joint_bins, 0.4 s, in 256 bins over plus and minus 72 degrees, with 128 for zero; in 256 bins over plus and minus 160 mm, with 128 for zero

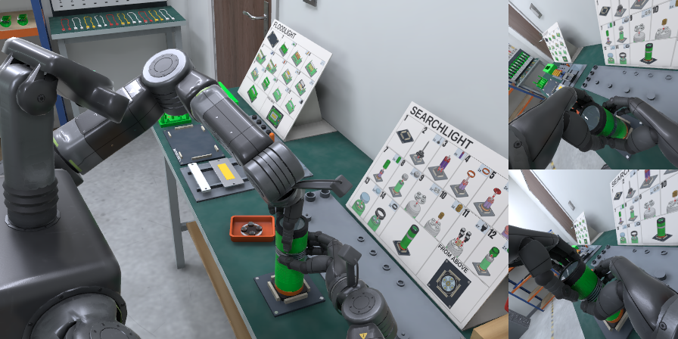R joints 66 54 -66 107 -45 31 -166, 465 -45 911, -40 88 -25, 91 42 1, 50, tips 16 15 124, 22 81 125, 5 80 125, -11 78 122, -28 76 109. L joints 126 -1 -100 93 90 -106 134, 464 -36 953, 1 0 -100, -69 -72 -1, 63, tips 14 -8 124, 21 -86 126, 3 -86 126, -13 -86 122, -27 -88 109. Torso joints 178. Base. Camera 33 -611 1533, 44 72 -53, 85 -52 0

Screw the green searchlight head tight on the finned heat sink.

128 128 128 128 128 128 128 95 128 128 128 128 128 128 128 128 128 128 128 128 128 128 128 132 110 108 84 177 115 182 142 129 124 128 128 131 128 129 132 128 128 132 128 128 131 128 127 128 128 128
